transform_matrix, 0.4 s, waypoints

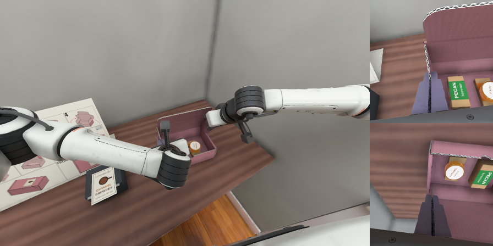R 500 -212 157, 53 5 -84, -7 100 2, 2. L 476 5 138, 78 12 -62, 17 -99 2, 2. Base. Head -13 43. Camera 149 -19 541, 71 -16 -68, -22 -97 0
right matrix: -0.843 -0.069 0.534 0.500 -0.048 0.997 0.054 -0.212 -0.536 0.020 -0.844 0.157; gripper: 0.002
left matrix: 0.605 0.167 0.779 0.476 0.122 -0.986 0.116 0.005 0.787 0.025 -0.616 0.138; gripper: 0.002
base: 0.000 0.000 0.000
head: -0.226 0.751

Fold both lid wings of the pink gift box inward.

right matrix: -0.787 -0.071 0.612 0.486 -0.039 0.997 0.066 -0.213 -0.615 0.028 -0.788 0.145; gripper: 0.018
left matrix: 0.521 0.133 0.843 0.468 0.080 -0.991 0.106 0.006 0.850 0.012 -0.527 0.120; gripper: 0.000
base: 0.000 0.000 0.001
